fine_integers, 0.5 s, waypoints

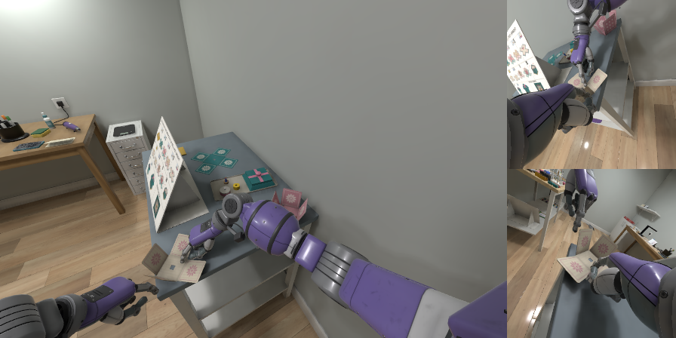R 503 17 2, -4 10 -99, 19 98 9, 0, tips 33 78 95, 29 110 121, 5 40 64, -10 38 59. L 379 192 57, -8 7 -99, -77 63 10, 0, tips 33 -78 94, 29 -109 121, 6 -41 64, -10 -38 59. Base. Camera 157 -29 576, 76 -27 -60, -34 -94 0
50280,1677,220,-2876,-30714,-1497,0,3273,7843,9494,2868,10984,12148,520,4007,6412,-992,3751,5906,37859,19206,5697,13172,-28005,-1451,0,3298,-7825,9435,2891,-10948,12108,568,-4066,6381,-971,-3765,5881,0,0,0

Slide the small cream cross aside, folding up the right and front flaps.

50257,1550,215,-2852,-30719,-1171,0,3274,7770,9579,2857,10528,12281,523,4008,6402,-1013,3725,5958,40404,21358,7472,13154,-27967,-1494,0,3294,-7857,9441,2892,-10956,12103,571,-4068,6372,-968,-3810,5848,21,18,1
